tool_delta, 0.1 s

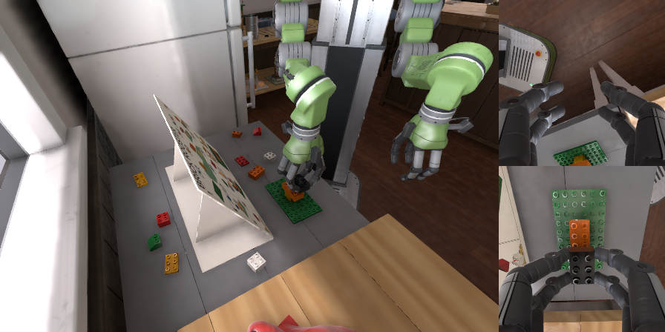R 110 467 461, 0 100 0, 90 0 45, 25, tips 19 -20 146, 18 21 146, -18 21 146, -18 -20 146. L 384 440 469, 1 100 3, -4 3 -100, 46, tips 19 31 147, 18 -31 147, -18 -30 146, -18 31 146. Base. Camera 559, -3 66 75, 100 5 0

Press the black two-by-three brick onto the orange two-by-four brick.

R500498500500500500485t500528487i500460478m500461479r500538478 L500500500500500500499t500500500i500499500m500500500r500500500 B500500500
